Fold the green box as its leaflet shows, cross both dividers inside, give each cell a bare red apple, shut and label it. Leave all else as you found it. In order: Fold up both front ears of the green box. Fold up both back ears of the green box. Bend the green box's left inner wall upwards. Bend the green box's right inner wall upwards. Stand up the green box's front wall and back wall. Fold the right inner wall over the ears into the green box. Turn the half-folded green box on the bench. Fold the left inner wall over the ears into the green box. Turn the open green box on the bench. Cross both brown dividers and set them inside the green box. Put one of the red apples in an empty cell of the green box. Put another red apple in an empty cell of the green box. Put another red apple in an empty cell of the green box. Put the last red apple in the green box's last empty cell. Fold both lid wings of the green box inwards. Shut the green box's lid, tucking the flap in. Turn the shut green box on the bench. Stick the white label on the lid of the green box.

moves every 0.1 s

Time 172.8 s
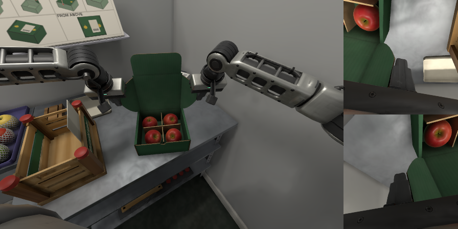C546 R527584354491592539401496486000e587543287 L451584346500592540400504492000e388522289 E513546

R474501478499505502500 L530501484
R470501483499502502500 L533501491500498499500
R467503489500500505500 L534502497501500495500
R467504495501500510500 L532503502502500490500
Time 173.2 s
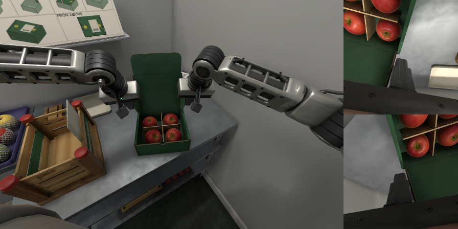C546 R515585348487591539401490489000e583546288 L464585342505591541401510489000e394521296 E513546

R471503503500500513500 L527504509503500488500
R474504509499500513500 L523504514502500487500
R477506513499500512500 L519506518501500488500
R480508516499500510500 L516507520501500490500
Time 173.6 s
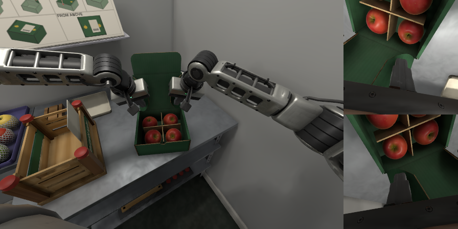C546 R504587351471588538404472490000e578550288 L474587348520588543404527489000e396523298 E513546

R483507518499500508500 L513507522501501492500e508503507
R485507518499499505500 L511507521501501494500
R489506516500499503500 L507506518
R493505512 L504505513
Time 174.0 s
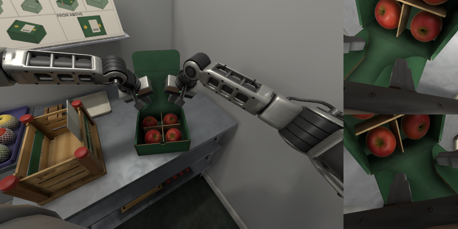C546 R499589358464586537407466489000e571552289 L478589356526586544406534490000e399525301 E513546

R497503507 L502503508
hold
hold
hold
hold
